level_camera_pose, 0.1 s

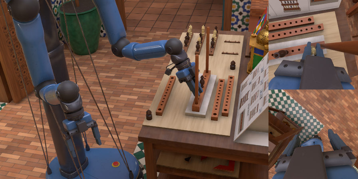R -256 923 1026, 16 96 -25, -84 0 -54, 94. L 199 941 1357, 42 85 -33, -63 0 -78, 17. Base. Camera 1890, -5 55 83, 100 8 0
R436731506516596475416500446094 L550735589542585467437500422017 B500500500

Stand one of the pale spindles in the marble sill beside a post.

R436731507 L551735589542585467437500422000
